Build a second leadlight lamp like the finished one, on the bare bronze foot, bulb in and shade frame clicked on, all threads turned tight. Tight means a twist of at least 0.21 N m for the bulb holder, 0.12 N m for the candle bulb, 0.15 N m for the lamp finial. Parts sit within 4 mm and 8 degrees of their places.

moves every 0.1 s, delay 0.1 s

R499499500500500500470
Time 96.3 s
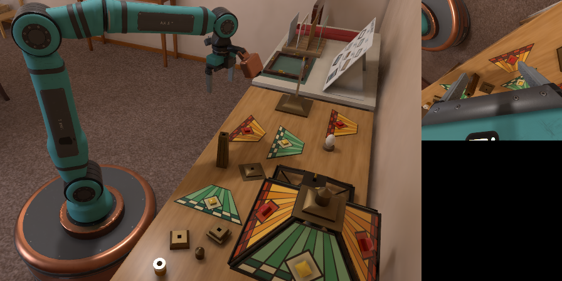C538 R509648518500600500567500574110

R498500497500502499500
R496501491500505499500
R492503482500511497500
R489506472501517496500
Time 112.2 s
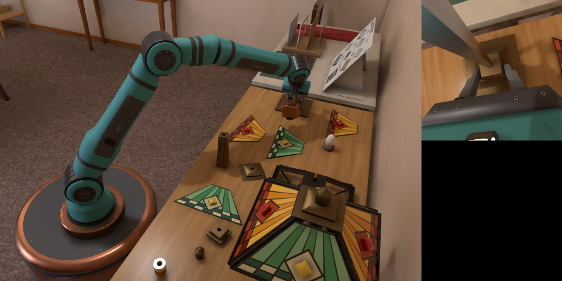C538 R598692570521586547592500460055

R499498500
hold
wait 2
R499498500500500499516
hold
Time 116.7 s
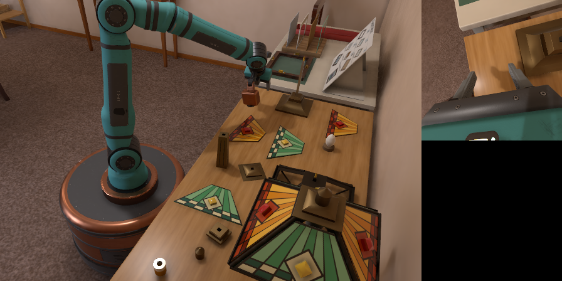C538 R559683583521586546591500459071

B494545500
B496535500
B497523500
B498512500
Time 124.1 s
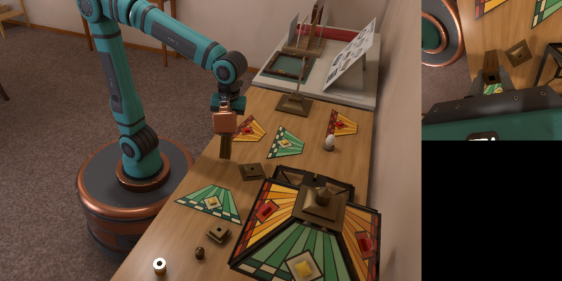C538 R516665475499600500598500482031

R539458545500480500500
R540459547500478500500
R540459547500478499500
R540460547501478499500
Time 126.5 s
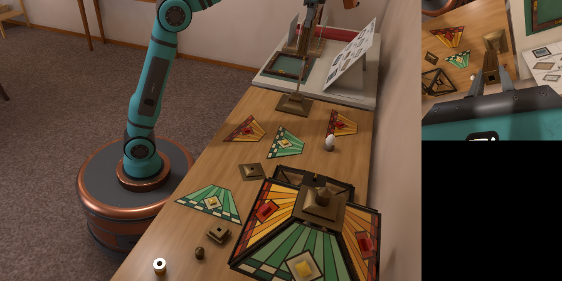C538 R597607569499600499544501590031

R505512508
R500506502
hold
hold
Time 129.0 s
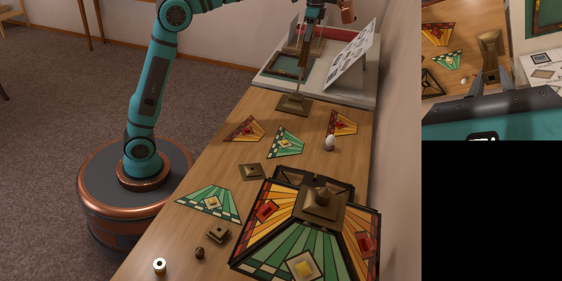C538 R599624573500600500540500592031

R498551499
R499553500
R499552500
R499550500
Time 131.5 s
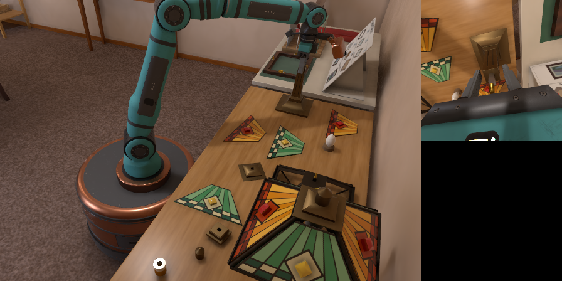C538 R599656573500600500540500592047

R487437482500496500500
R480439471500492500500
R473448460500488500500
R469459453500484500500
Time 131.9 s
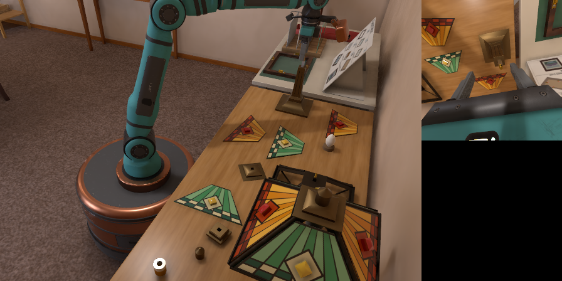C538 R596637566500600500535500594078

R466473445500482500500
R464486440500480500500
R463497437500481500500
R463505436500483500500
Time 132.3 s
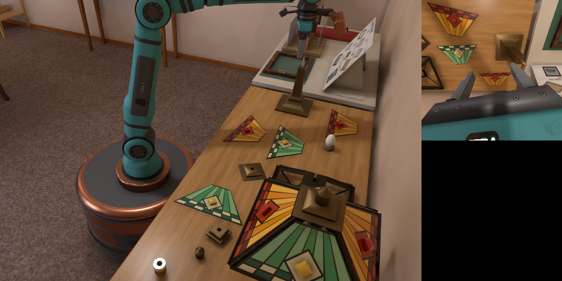C538 R585629548500600501516499599078

R463510436499485500500
R463513436499487500500
R464516436499488500500
R464518436499489500500
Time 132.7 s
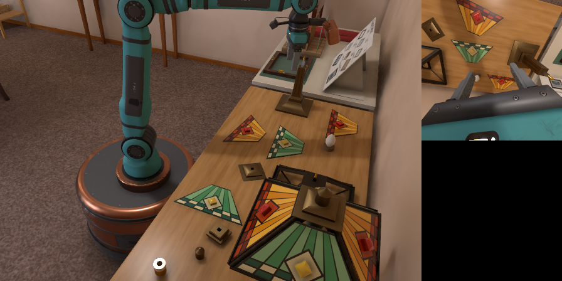C538 R574632527500600501498499600078

R465519437499490500500
R465521437499490500500
R465521438500491500500
R465523437500491500500
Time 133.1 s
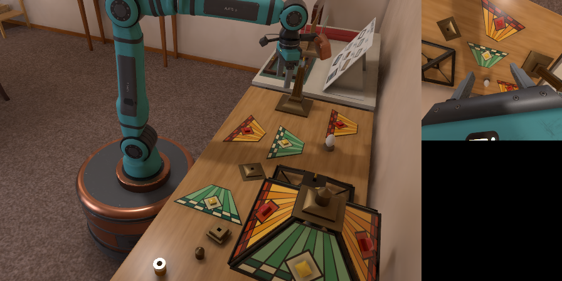C538 R564639507500600500486500599078

R466523437499492501500
R466524438499492501500
R466524438499492500500
R466525438499492500500
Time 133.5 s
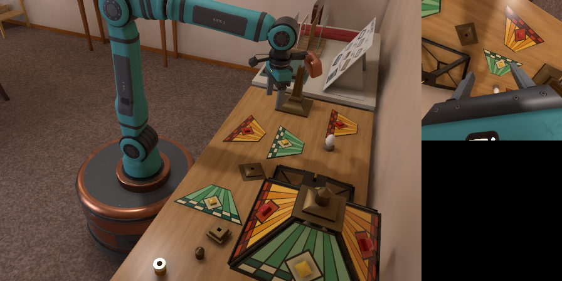C538 R553647486500600501477499597078

R466525438499492500500
R466525438499492500500
R467525438499491500500
R467524437499491500500
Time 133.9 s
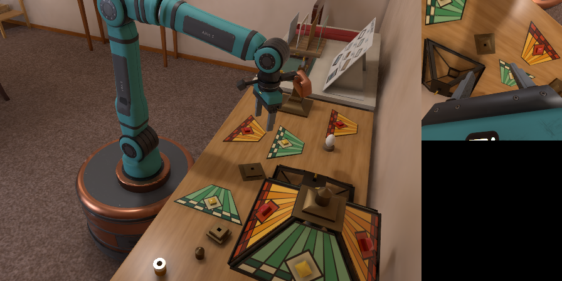C538 R543655466500600501468500595078

R467524438499490501500
R467524437499490501500
R467525438500489500500
R467525438500488500500
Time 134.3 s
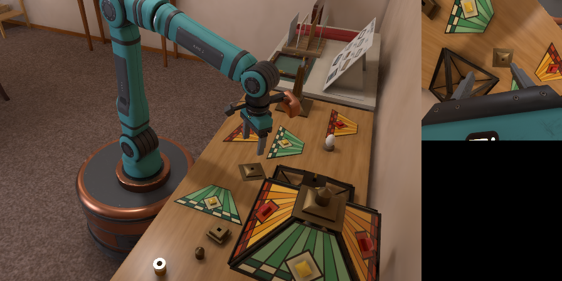C538 R533664445500600500458500591078

R467525438499487500500
R468525437499486501500
R468524437499484501500
R468525437499483500500
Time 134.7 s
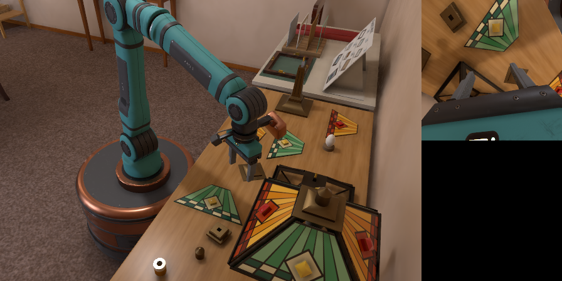C538 R522672425500600501445500583078

R469524437499482500500
R470524438499482500500
R473527442499484500500
R476532448499487500500
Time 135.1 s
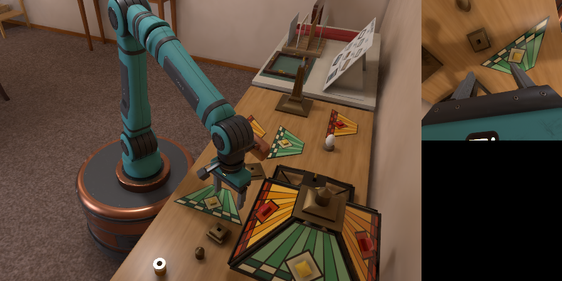C538 R513680404501600501429500570078

R483535464
R490534479
R496524493
R499512498
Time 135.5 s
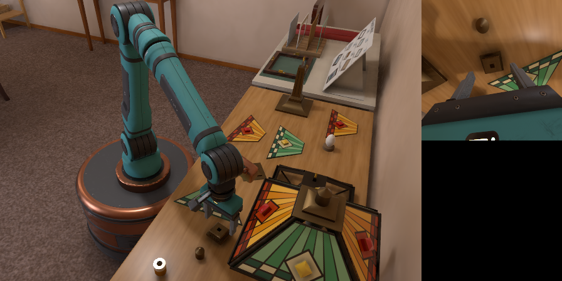C538 R507692392501600500423500564078

hold
hold
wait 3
R501499502
R502499502
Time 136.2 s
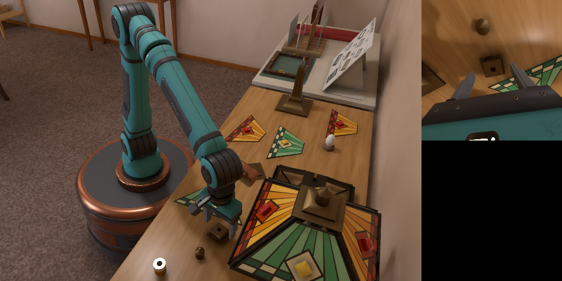C538 R507694392501600500423501564078

hold
hold
hold
R499508502500499501500
R498517503
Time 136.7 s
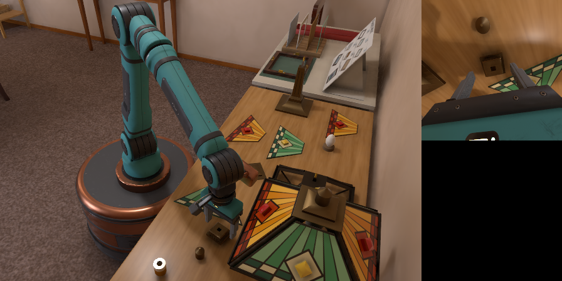C538 R508694392501600500423501564078

R498523503
R498522502
R498515502
R499507501
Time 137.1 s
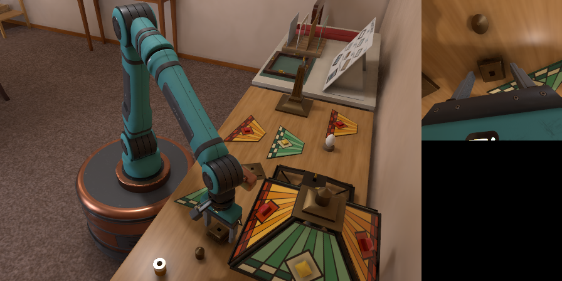C538 R507700393500600500422500563078

hold
R500499501500500500460
R500499501500500500460
R500499501500500500460
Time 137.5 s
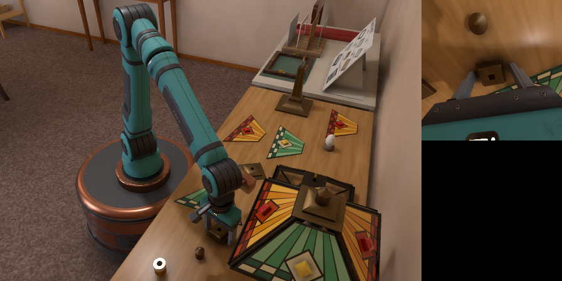C538 R507702393500600500422500563066

R500499501500500500490
R500499501500500500490
R500499501500500500490
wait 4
R500489502
R501478505
R508466517
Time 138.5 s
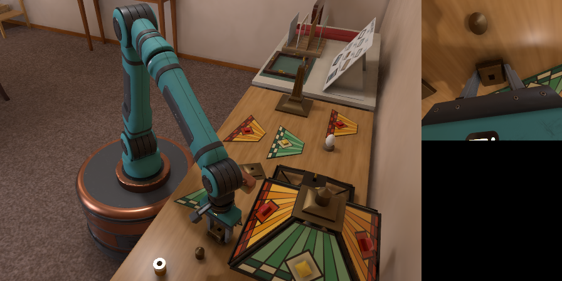C538 R507702393500600500422500563054

R516460533500499500500
R525459547499498500500
R529462555500497500500
R530465559500496500500
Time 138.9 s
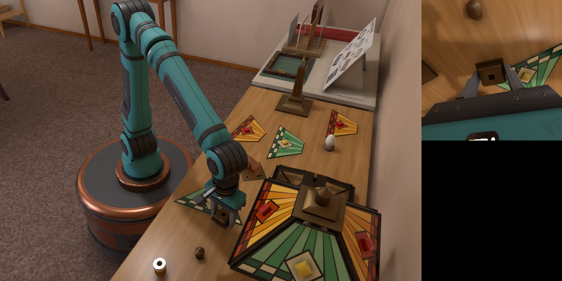C538 R511691401500600500422500562054

R531468560500496500500
R531470561500496500500
R532471562501496500500
R532472562501496499500
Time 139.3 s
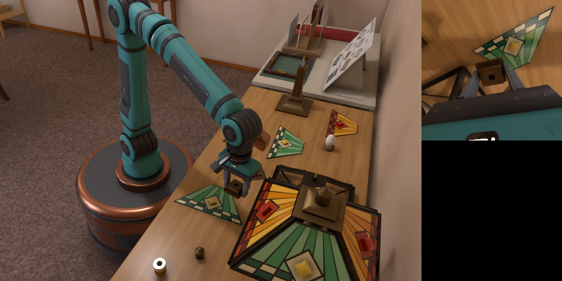C538 R521680420499600499419500559054

R532473562501496499500
R532473562
R532474563500497500500
R532474563
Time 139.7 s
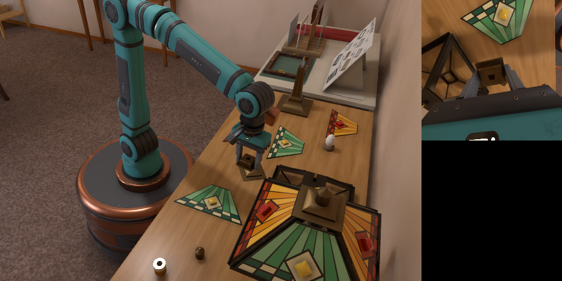C538 R531672440500600500417500556054

R532475563501497500500
R532475562
R533475562501498499500
R533475562500498499500
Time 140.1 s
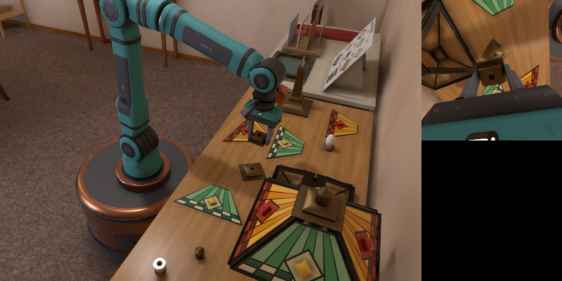C538 R541664460499600500416499554054

R532475563
R532475563501498500500
R533475563501498500500
R533476562501498500500
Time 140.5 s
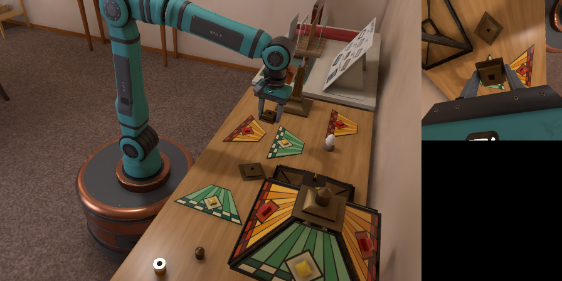C538 R552656481499600499415500552054

R533476562501498499500
R532476563501498499500
R532476563501498499500
R533477563500498500500
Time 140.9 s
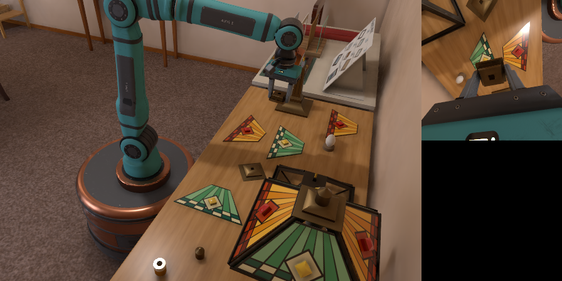C538 R562649501500600500413500550054

R533477563500498500500
R533478563501498500500
R533477563501498500500
R533478563501497500500
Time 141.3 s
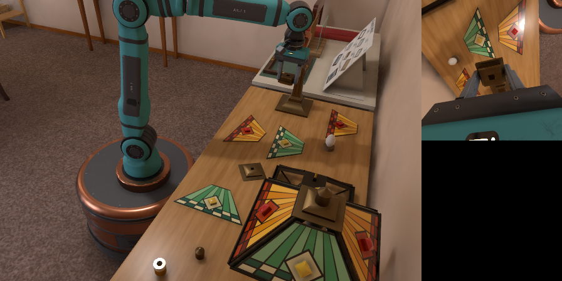C538 R573642522499600499412500548054

R533479563
R533480564501497499500
R533482564501497499500
R533484564500496500500
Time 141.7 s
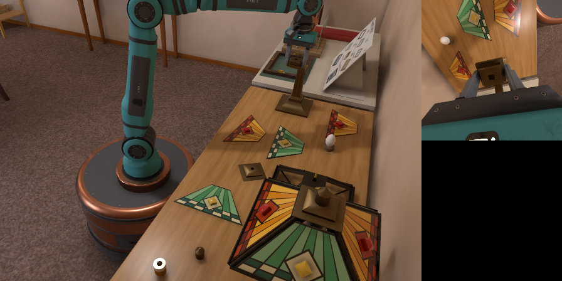C538 R583635542499600500411500546054

R533489564500495500500
R532498561500495500500
R529508555
R520517539501498499500
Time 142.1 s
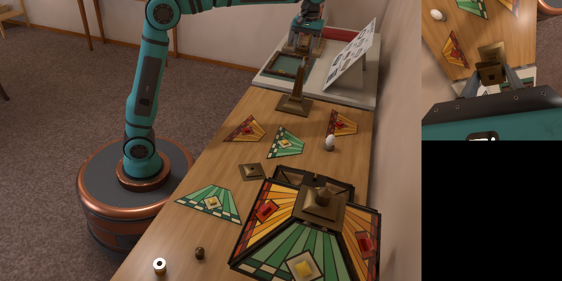C538 R594632563499600499409500541054

R511521523
R504515509
R500508503
hold
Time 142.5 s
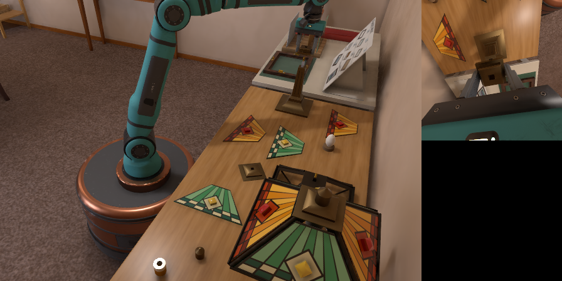C538 R599638573500600500408500540054

hold
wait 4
R497498499
hold
hold
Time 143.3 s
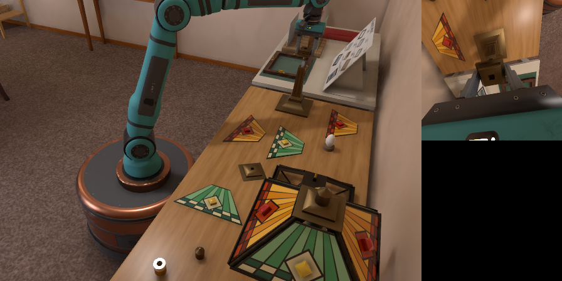C538 R599639574500600500408500540054

R498497499
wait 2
R499502499499500501500
R500507498
R500512498
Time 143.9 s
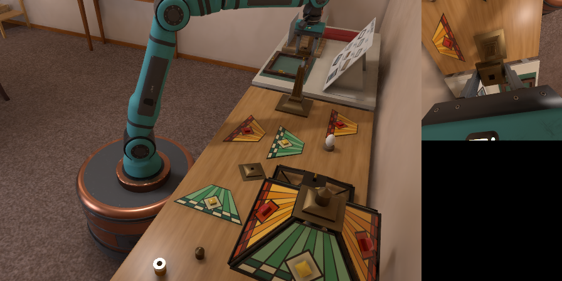C538 R599639573500600500408500540054

R499514498
R498515499
R498515500
R499515500
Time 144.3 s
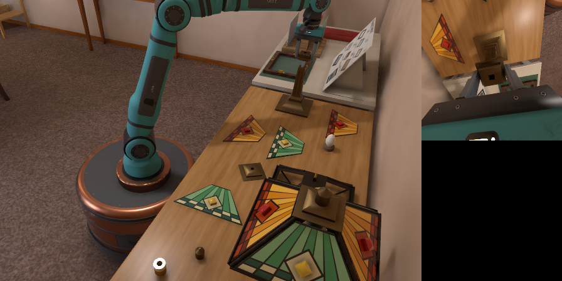C538 R599644573499600499408499540054

R499515500
R498515500
R498512500
R498507500
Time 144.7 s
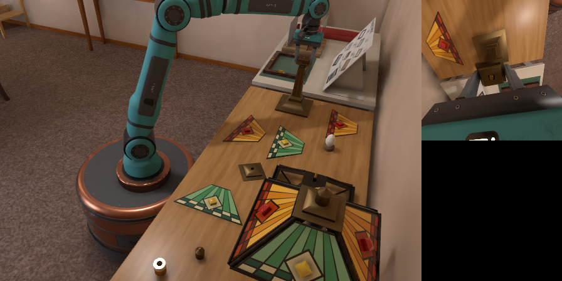C538 R599649573499600499408499540054

hold
hold
hold
R498499499500500500516
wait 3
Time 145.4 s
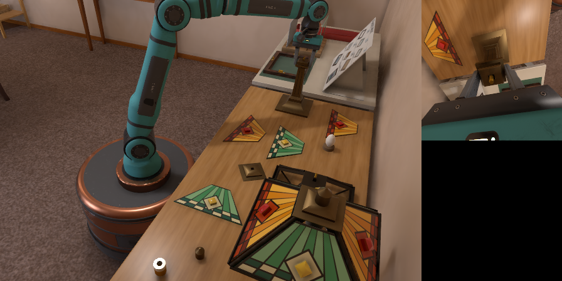C538 R599652573499600500408500540054

hold
hold
R499499500
hold
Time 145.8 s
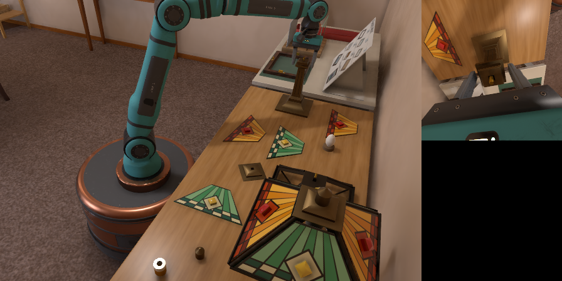C538 R599652572499600499408500540070

hold
hold
hold
R498488500
R497477498500499500486
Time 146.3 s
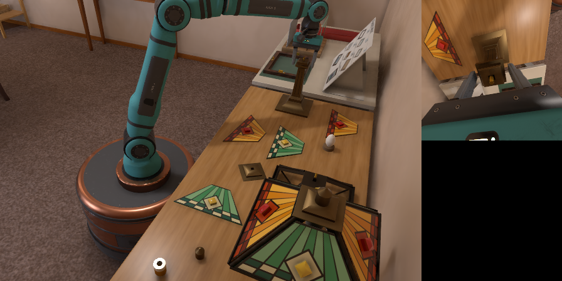C538 R599652573499600499408499540070

R491465487
R482463473
R472472456500499500500
R465485445
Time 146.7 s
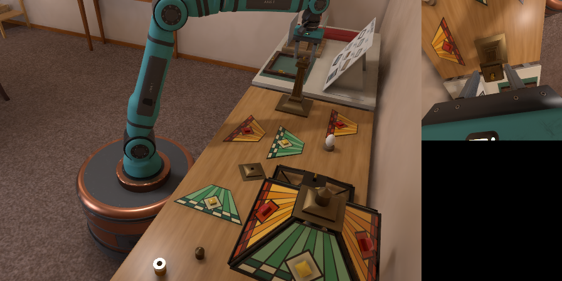C538 R597642568499600499408499539056

R461497439500499500500
R460502437500498500500
R459504437
R459505437499498500500
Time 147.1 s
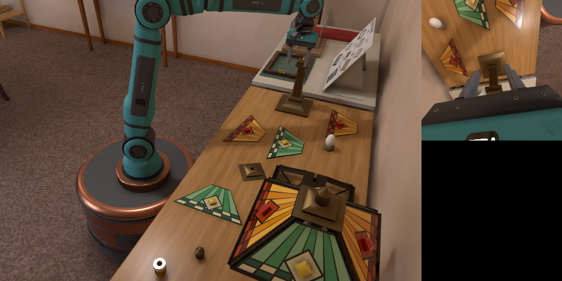C538 R585641548499600500407499537056

R459506437499498500500
R459507437
R458508437500498500500
R458509437
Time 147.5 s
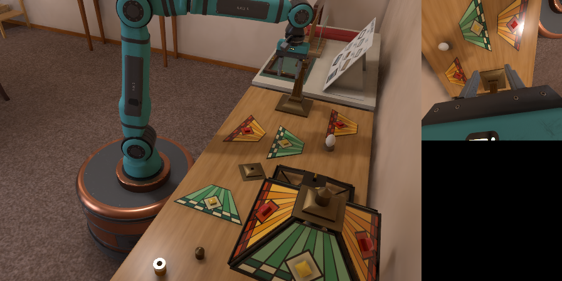C538 R572643527499600500406500535056

R459510437
R459510437499499500500
R459511437
R458511437499498500500
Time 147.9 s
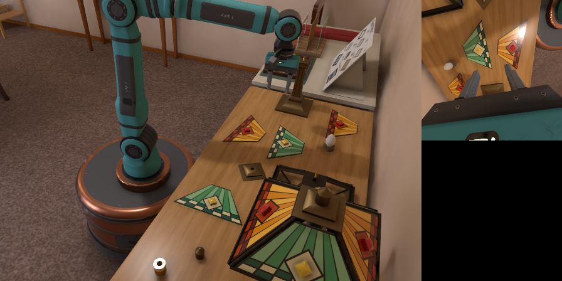C538 R560647506500600500406499534056

R458511437
R459511438
R459512438499499501500
R459513438
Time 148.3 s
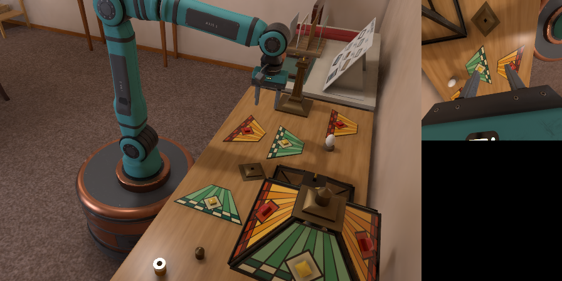C538 R547651486500600500405500532056

R459513437499499501500
R458512437499499500500
R458512437
R458513438499498500500
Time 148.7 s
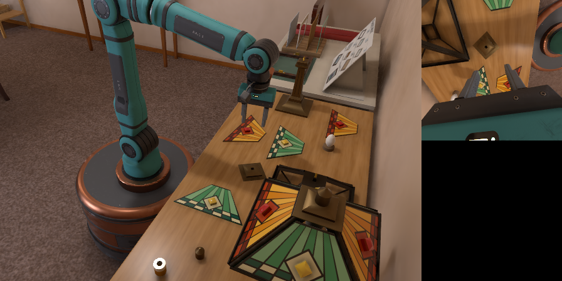C538 R534656465499600500405500531056

R459513438
R459514438
R459513438500499501500
R459513438
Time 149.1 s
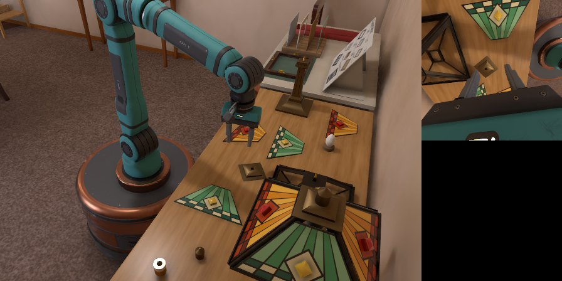C538 R521660445500600500404500529056

R459514438499498500500
R458514438
R458514438499498500500
R458514438
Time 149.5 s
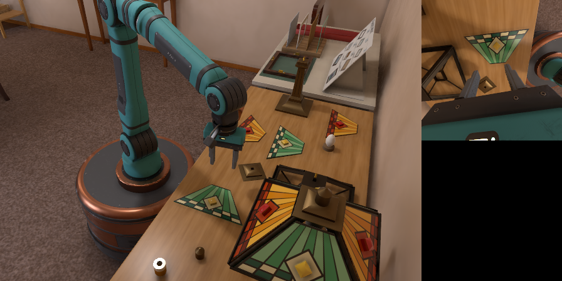C538 R508665425500600500404500528056

R459515438500498501500
R458515439
R458516439499498501500
R458516439
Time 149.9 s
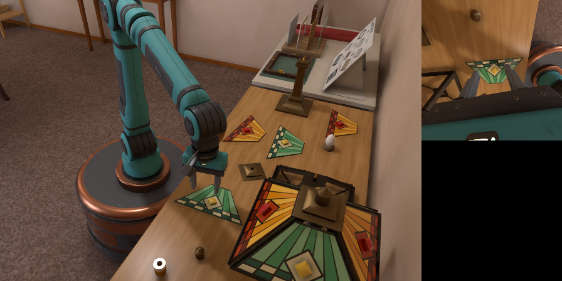C538 R495670405500600501403500526056

R458516439499498500500
R458516439
R458516440
R459517440499499501500
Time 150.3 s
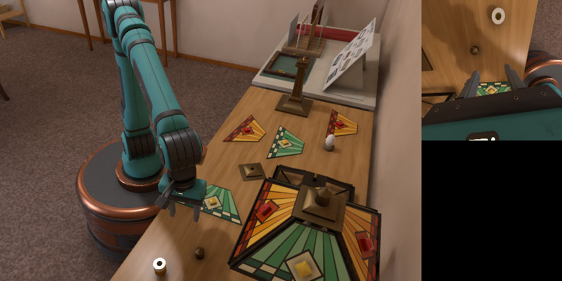C538 R482676385500600500403500524056

R462523445499499501500
R467529452
R477534467
R488534481
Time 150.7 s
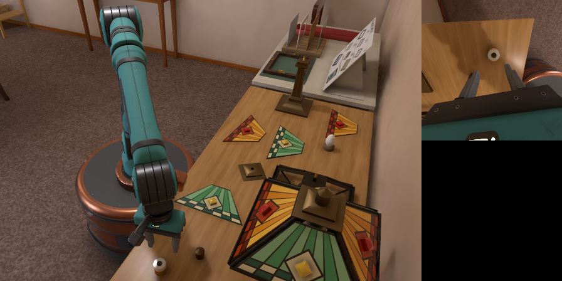C538 R470683367500600500403500523056

R496524493
R499512499500499500500
hold
hold
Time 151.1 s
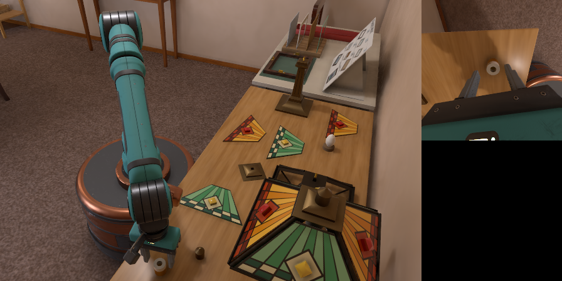C538 R468691364500600500403500522056

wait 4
R501499502
R502499502
hold
hold
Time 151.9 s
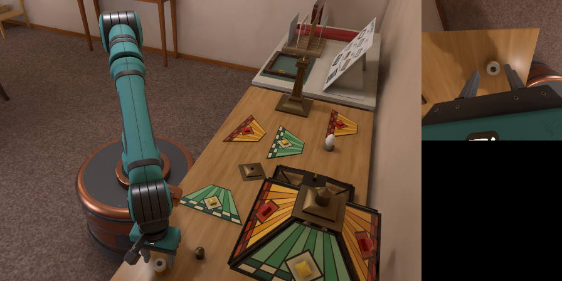C538 R468692364500600500402500522056

R500498501
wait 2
R498504503499500500500
R497509504
R497514504
R498515503
